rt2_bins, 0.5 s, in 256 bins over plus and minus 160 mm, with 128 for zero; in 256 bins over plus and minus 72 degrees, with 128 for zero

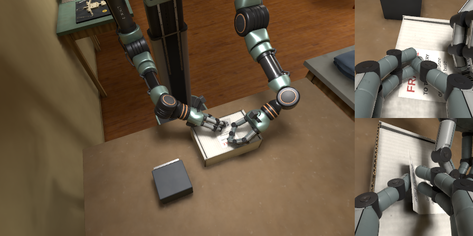R 500 -17 98, 39 78 -49, 87 -14 48, 2, tips 0 -8 146, 12 10 147, -12 12 146. L 577 -14 97, 0 -85 -52, -100 0 -1, 0, tips 0 4 145, 12 -5 146, -12 -3 145. Base. Camera 856 -278 763, -56 14 -81, 38 92 -10

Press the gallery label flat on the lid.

0 132 127 131 128 128 128 169 128 107 126 128 138 128 128 136 128 128 128 127 128 128 128 255 128 128 128 128 128 128 128 128 128 128 128 128
